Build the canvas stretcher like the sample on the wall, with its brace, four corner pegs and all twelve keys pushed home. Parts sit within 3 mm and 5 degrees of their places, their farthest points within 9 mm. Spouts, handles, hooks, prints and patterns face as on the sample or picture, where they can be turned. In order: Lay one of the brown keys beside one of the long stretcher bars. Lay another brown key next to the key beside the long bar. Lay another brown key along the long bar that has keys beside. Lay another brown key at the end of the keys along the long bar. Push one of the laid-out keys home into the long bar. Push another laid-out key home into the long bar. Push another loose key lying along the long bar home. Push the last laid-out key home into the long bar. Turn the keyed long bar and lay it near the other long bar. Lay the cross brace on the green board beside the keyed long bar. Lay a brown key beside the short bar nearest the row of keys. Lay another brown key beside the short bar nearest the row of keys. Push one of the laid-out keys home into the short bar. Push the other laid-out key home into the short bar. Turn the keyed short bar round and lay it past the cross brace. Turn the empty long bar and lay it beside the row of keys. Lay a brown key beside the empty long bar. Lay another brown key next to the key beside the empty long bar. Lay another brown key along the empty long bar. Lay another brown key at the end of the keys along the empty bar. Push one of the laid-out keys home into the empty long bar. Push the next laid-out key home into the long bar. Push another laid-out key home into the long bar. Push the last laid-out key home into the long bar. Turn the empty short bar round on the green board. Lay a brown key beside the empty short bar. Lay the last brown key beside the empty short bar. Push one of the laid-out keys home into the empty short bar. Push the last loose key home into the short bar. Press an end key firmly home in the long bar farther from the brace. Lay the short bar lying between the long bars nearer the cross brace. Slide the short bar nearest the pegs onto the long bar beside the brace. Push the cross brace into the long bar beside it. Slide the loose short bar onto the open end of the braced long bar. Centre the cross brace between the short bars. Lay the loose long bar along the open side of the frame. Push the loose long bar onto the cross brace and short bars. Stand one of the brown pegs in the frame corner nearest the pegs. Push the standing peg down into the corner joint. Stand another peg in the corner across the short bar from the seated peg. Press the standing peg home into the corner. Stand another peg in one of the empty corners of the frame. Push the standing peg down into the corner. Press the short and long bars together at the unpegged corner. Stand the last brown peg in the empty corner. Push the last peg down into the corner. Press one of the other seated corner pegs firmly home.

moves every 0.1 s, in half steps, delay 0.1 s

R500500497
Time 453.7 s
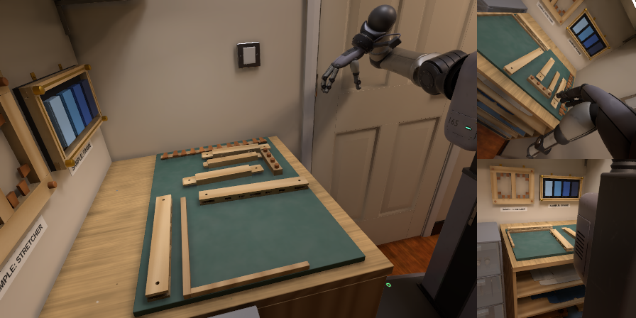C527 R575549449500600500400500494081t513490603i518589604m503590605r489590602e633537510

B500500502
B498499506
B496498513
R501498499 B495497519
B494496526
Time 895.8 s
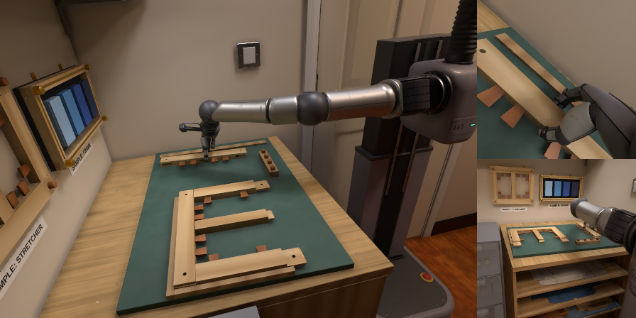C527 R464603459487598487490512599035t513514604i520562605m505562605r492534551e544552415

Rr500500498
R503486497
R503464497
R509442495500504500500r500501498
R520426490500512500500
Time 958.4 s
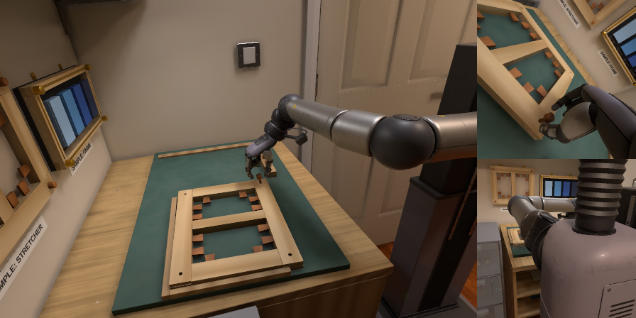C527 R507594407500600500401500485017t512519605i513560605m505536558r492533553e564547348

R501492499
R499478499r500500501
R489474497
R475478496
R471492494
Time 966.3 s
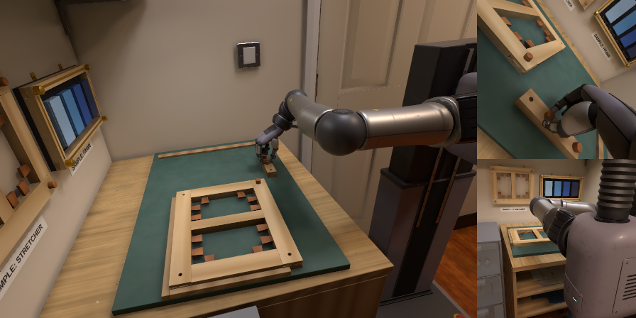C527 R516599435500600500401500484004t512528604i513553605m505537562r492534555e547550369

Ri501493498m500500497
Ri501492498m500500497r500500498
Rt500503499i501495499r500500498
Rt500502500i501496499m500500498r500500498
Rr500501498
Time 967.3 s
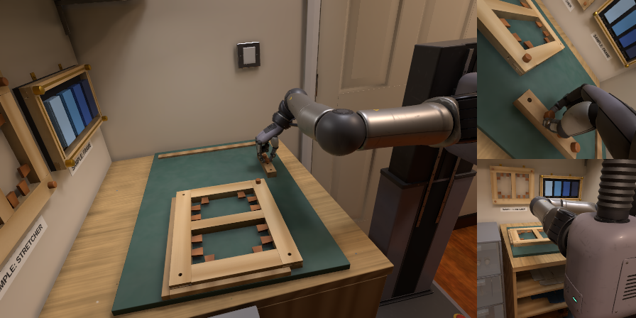C527 R516596435500600500401500484003t513529604i513552605m506537556r492535550e547550369

R462452475500514500500i500497499
R429468457500520500500m500500501
R400484440501522501500e517474450
R384492432501522501500
R380496427501522501500t501504499
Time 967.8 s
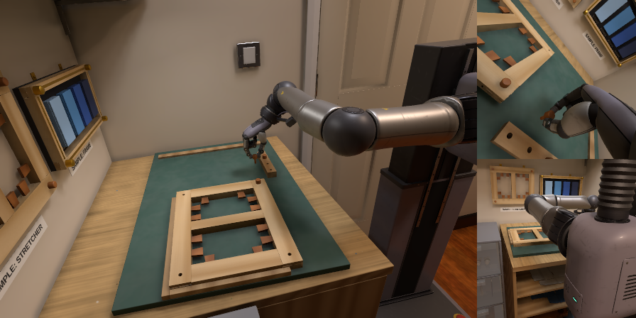C527 R504590428500600500400500495004t512528604i513552605m506537557r492535550e548548363

R378496427501522501500t501505499i501495499
R378498427501522501500t501506499i501494499m500500499
R378496427501522501500t501507498i501493498m500501498r500501499
R378496427500524503500t501508498i501492498m500500498r500501498
R378496427500524503500t501509497i501491497m500500498
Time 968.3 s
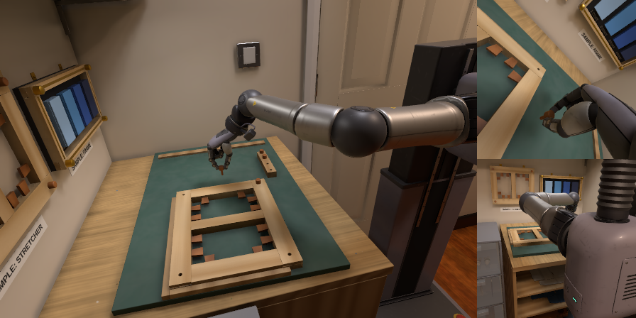C527 R476590412501600500401501512003t513529604i513552605m506537555r492536549e550546358

R382498429500522503500m500500498r500501498
R389498433500522503500t501509497
R409504447500518503500m500501499
R440516463
R468520480
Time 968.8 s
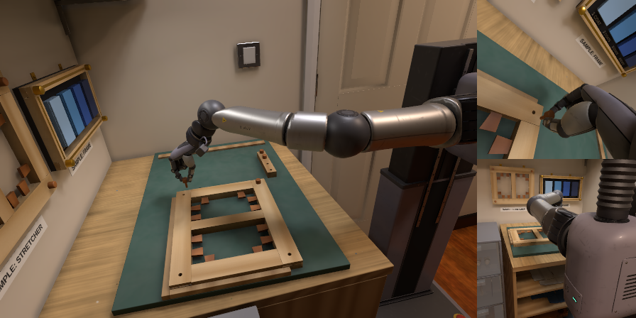C527 R455591400500600500403500526003t513529604i513552605m506538553r492537547e547550368

R488514489t500508498i501492498
R496506496500502500500t500504499i501495499
Ri501496499m500499502r500499501
Rt500504499m500499503r500499502
Rr500499503
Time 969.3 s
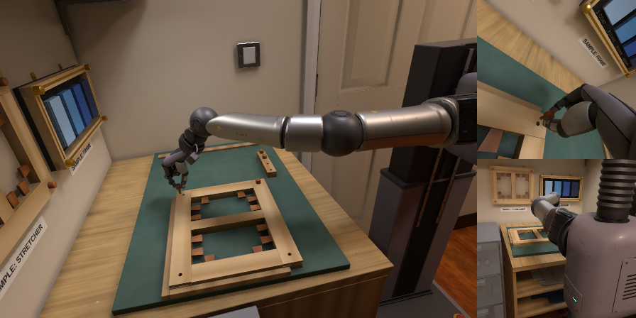C527 R452593399500600500404500527003t513529604i513552605m506537554r492536548e546551370

Rm500500502
hold
hold
R506498500
hold
hold
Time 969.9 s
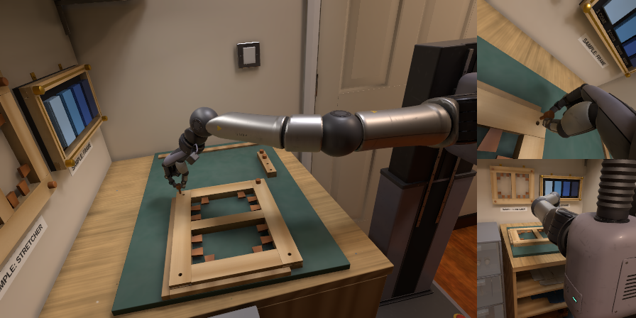C527 R453593399500600500404500527003t512529604i513552605m506537556r492535550e546551370

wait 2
R507500499
R511502498
R514502495
R514504495
R511504498
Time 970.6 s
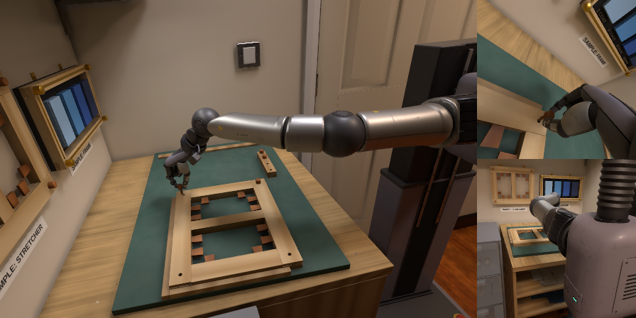C527 R454593399500600500404500527003t512529604i513552605m506537556r492535550e547551368

R507504499
R504504499
R504506499
hold
Rt502505499
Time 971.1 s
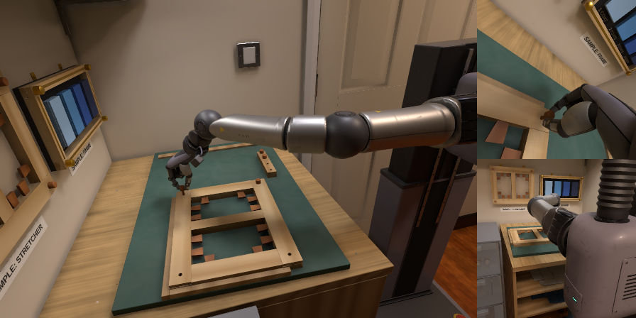C527 R455595399500600500404500527003t512529604i513552605m506537556r492535550e547550366

Rt502506498i500495498
Rt502507498i501494498m500500499r500500499
Ri501493498
Rt501504499i500495499
Rt500502500i500498500
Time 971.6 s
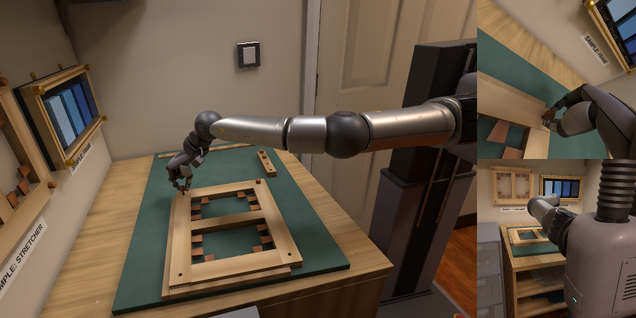C527 R455595399500600500404500527003t513529604i513552605m506537556r492535549e547550366

Rt499500500i500500499m500500501r500500501
Rt500499500i500501500
Rt500497500i500503500
Rt500496500i500504500
Rt500492500i500506500m500500501r500499501
Rt500493500i500504500m500500502r500499503
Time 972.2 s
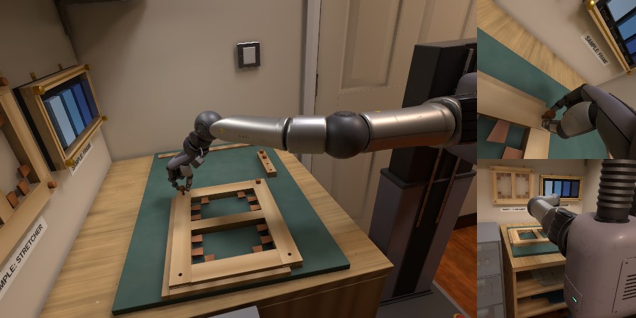C527 R455595399500600500404500527008t513526605i513555605m506537556r492535550e547550366

Rm500499504r500499504
Rt500497500i500501500m499500504
Rm499500503r500500502
R501492499
R501482499m500500501r500500501
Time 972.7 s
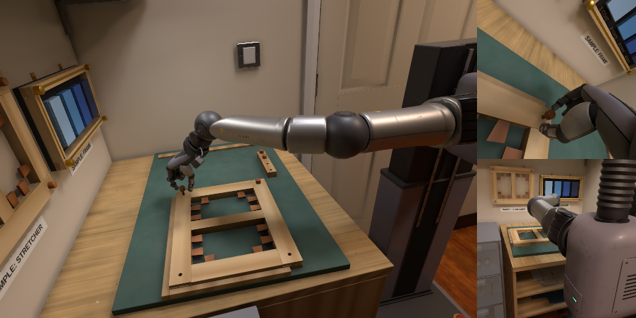C527 R455595399500600500404500527017t512519605i513560605m505537561r492534555e547550366

R503476500m500500501
R504472499
R504476499
hold
hold
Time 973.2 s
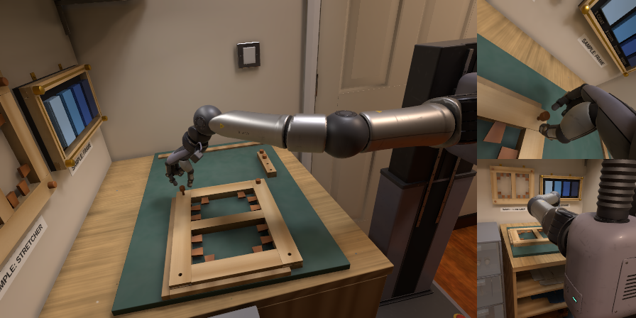C527 R455591399500600500404500527017t512519605i513560605m505536562r492534555e547550366

R501496499
hold
hold
R494496500501492504500
R486496499501484510500
R477496502502476514500
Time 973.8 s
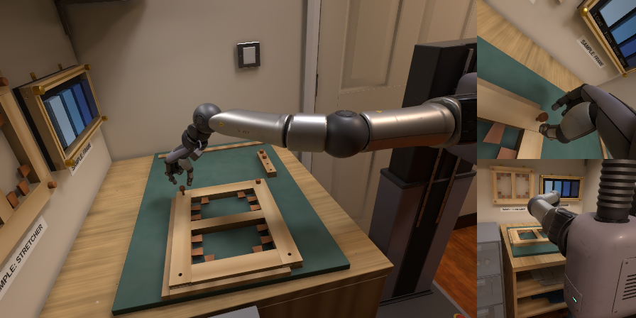C527 R455591399499600500404499526017t512519605i513560605m505537562r492534555e547550367

R474496502502472517500
R479502500502478514500
R486506499501486510500
R493512498
R497512500
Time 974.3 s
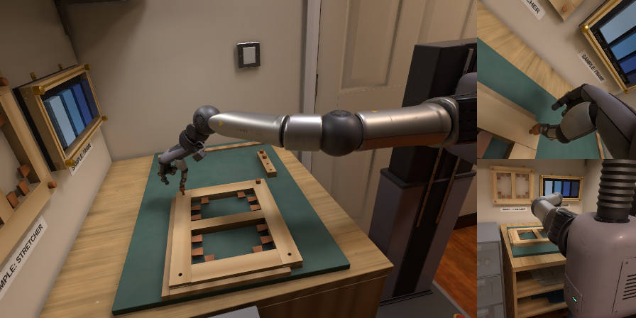C527 R449591399490599501401490511018t512518605i513560605m505537562r492534555e546551371

R497514500
hold
hold
hold
hold
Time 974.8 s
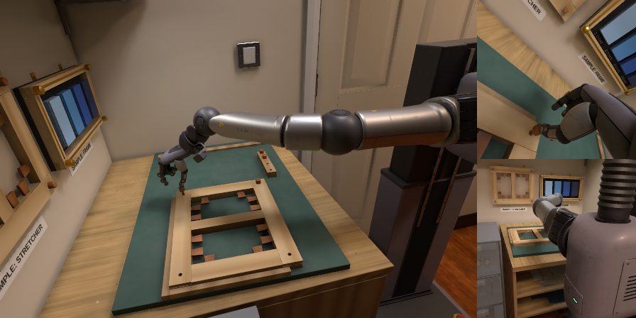C527 R449591399490599501401490510017t512519604i513560605m505537562r492534555e546552372

R499512501501500501500
R499516501
R496518501t502499500
R496518501
R496516501t502499501
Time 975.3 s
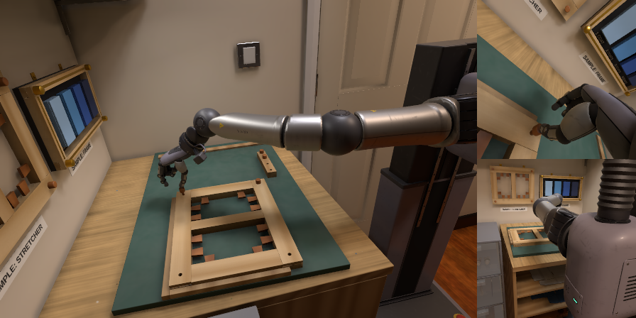C527 R449592399489599501401489510017t512519604i513560605m505537562r492534555e546552372

hold
hold
Rt501500501
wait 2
R499516499
R499520499t501500500
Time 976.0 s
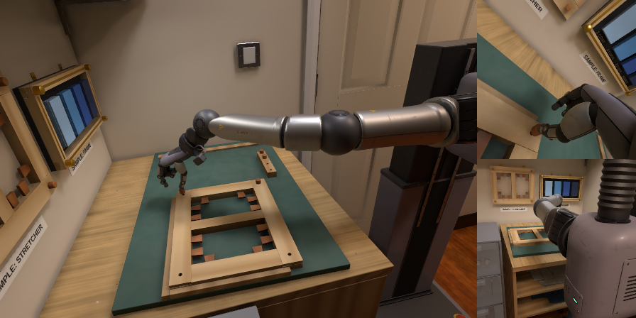C527 R449593399489599502401489510017t513518605i513560605m505537562r492534555e546552373

R499524499
R499526499
R497526500
R496528501
hold
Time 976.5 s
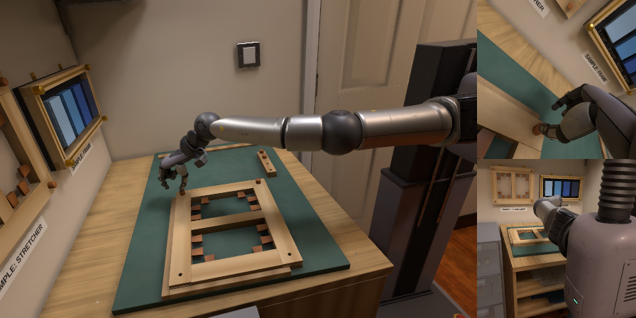C527 R449595399489599502401489510015t513521604i513560605m505537562r492534555e546552373

Rt501497501
Rt500495501
Rt499493501
Rt499491502
R497518500t499490502
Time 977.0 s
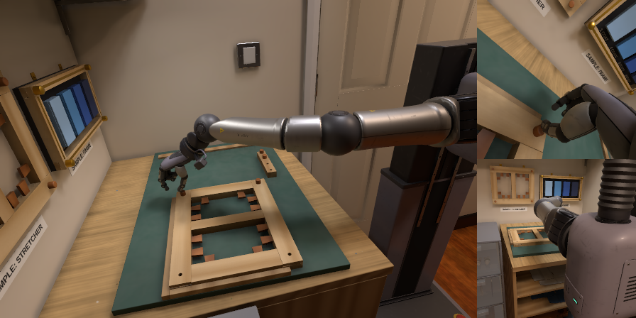C527 R449596399489599501401489510012t514524603i513560605m505537562r492534555e546553373

Rt499488502
R504502502t498485503
R510482499t499487502
R510472496499498499500t499491501
R507478496499494493500t499496500
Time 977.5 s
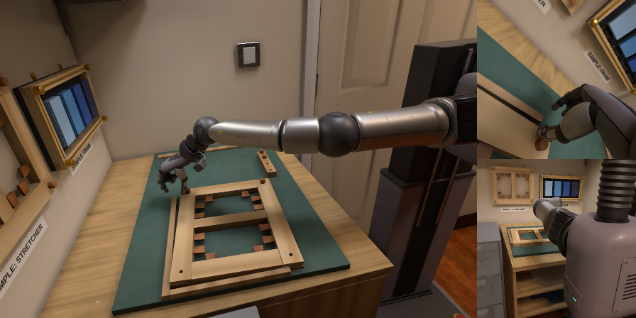C527 R448596399489599501401489510023t513513606i513560605m505537562r492534555e546553372

R504492499499490490500t499501499
R503504500t500506499
R503510500500494494500t501507499
R501512499
R499514499t500503500
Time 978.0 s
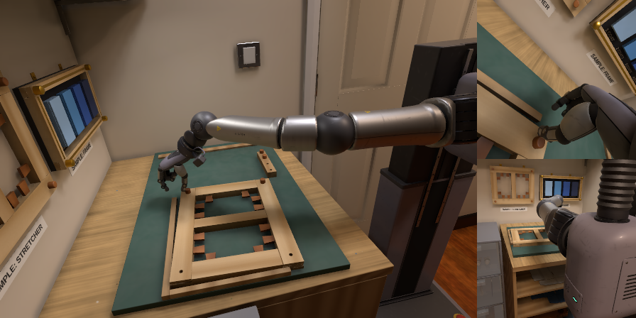C527 R449596399494600500400494505019t513517605i513560605m505537562r492534555e545553377

R497514500
R499512501
hold
hold
hold
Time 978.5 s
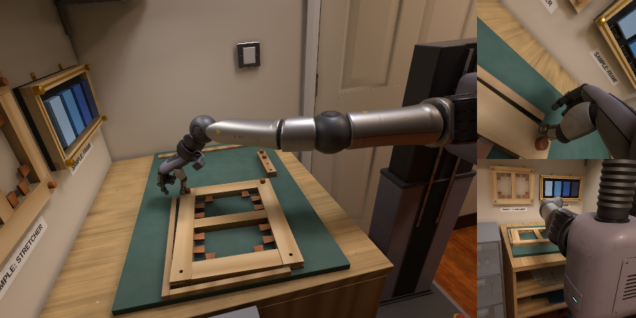C527 R448598399495600500400495505018t513518605i513560605m505537562r492534555e545554379

R500490497
R500480497
R507474502500500500500
R517474507500500497500
R524482508
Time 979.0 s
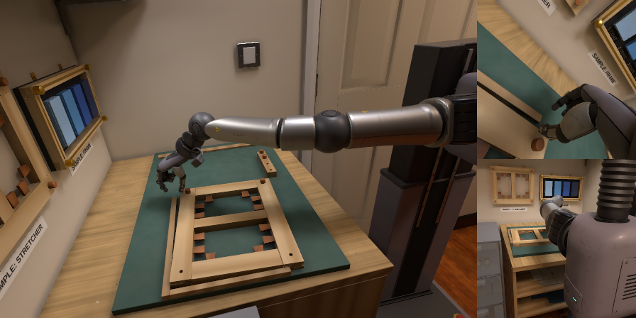C527 R448596400495600500400495505018t513518605i513560605m505537562r492534555e545554380

R528490510
R522498507
R515498502
hold
R506498500
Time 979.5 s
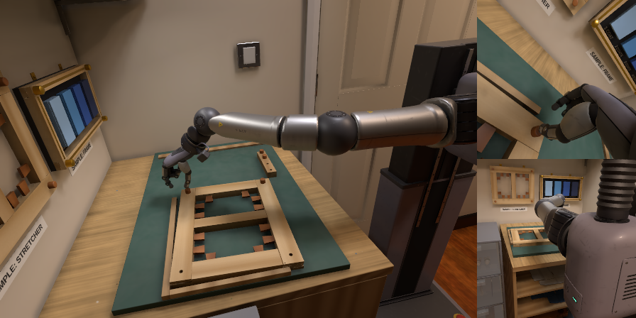C527 R452594401496600500400496505018t513518605i513560605m505537562r492534555e546553374

hold
hold
R504504499
R504508499
R504508499
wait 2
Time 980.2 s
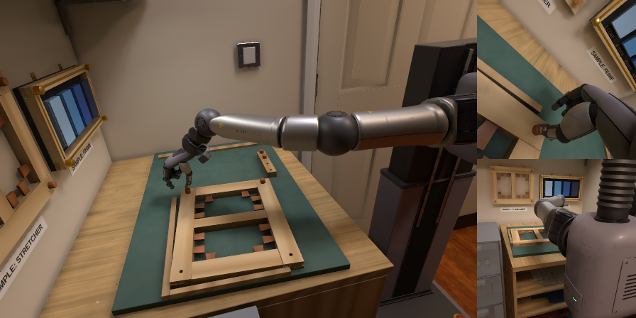C527 R452595401496600500400496505017t513518605i513560605m505537562r492534555e546552373

hold
R500508500
R500512500
R499516501t500499500
R499520501
R497520503
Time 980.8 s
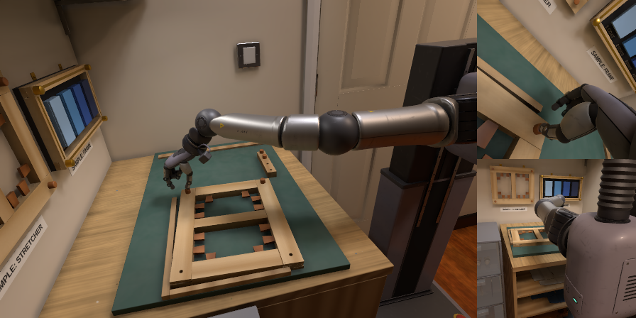C527 R452595401496600500400496505016t513519604i513560605m505537562r492534555e546553374

hold
R496520501
Rt500497501
Rt499497501
Rt499496501
R496516501
R496508501
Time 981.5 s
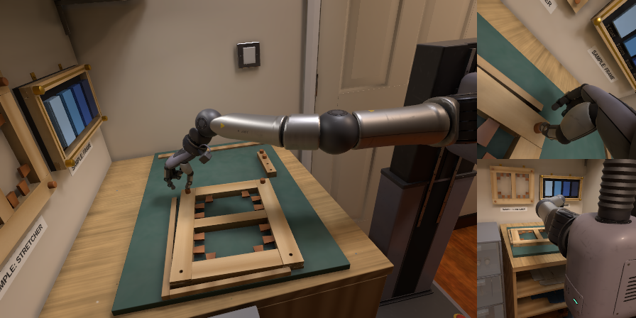C527 R453596401497600500400497505016t513520604i513560605m505537562r492534555e546553375

R497500500t499495502
R499494499t499495502
R511492506t500501500i500497499
R530492519500498500500t501519495i502481495m500500499r500500498
R556492535500496500500t504535485i505468486m500500497
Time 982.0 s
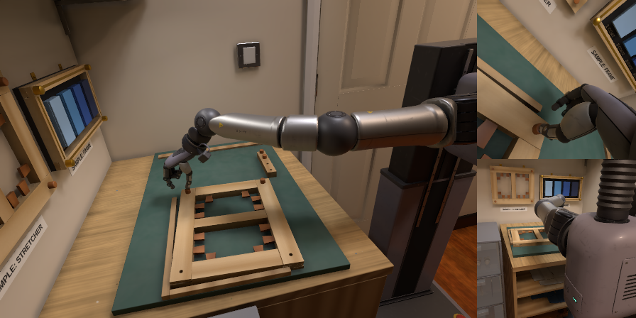C527 R453595402497600500400497505015t513519605i513558604m505537562r492534555e546553374

R581494551500492500500t505536481i506467482r500500498e512480454
R599496564500490500500t499486504i498515505m500500502r500500502e510474461
R610498573501490499500m500500502e507478472
R615498577500490497500t500485504i498515505m500500502
R616498578500490497500m500500501
